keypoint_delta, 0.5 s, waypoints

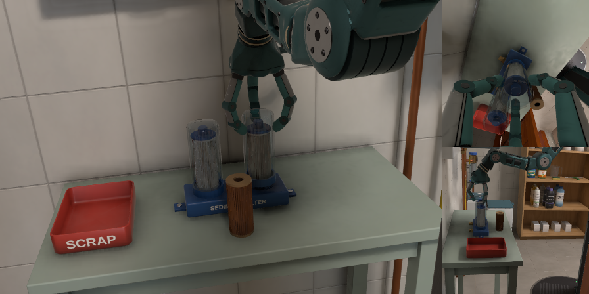R 47 298 788, 0 100 -1, 8 -1 -100, 52, tips 0 -33 151, 29 17 151, -31 18 151. Camera 454, -3 40 92, 100 7 0

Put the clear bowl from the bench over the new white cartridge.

R500504499536500479466501525t500522491i470483485m530483485
